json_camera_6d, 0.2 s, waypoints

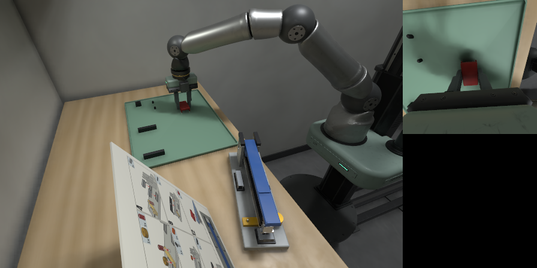R -71 -117 872, 2 78 62, 94 -23 25, 35. Camera 469, -2 -78 -62
{"arm": {"position": [-0.071, -0.117, 0.872], "rotation": [-0.335, -0.578, 0.744, 0.942, -0.226, 0.248], "gripper": 0.035}}

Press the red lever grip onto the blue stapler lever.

{"arm": {"position": [-0.071, -0.117, 0.872], "rotation": [-0.335, -0.578, 0.744, 0.942, -0.226, 0.248], "gripper": 0.027}}
